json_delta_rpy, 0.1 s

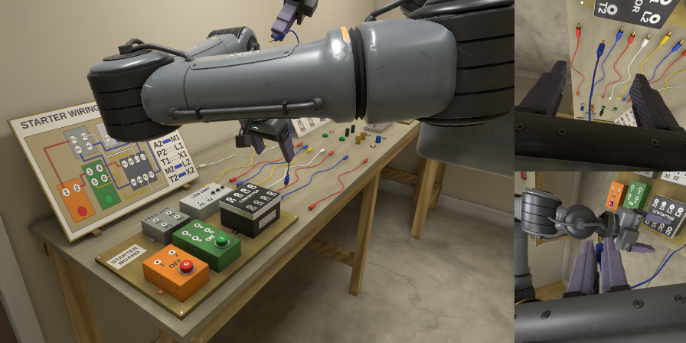R 465 -92 1282, 0 76 -65, 42 -59 -69, 10. L 432 -36 1017, 0 -50 -87, 100 0 0, 75. Base. Camera -19 642 1353, 54 -72 -43, -80 -60 0

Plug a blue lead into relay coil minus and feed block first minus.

{"right": {"position": {"x": 0.0, "y": 0.0, "z": 10.8}, "grip": 0.00}, "left": {"position": {"x": 0.0, "y": -0.7, "z": -4.3}}}
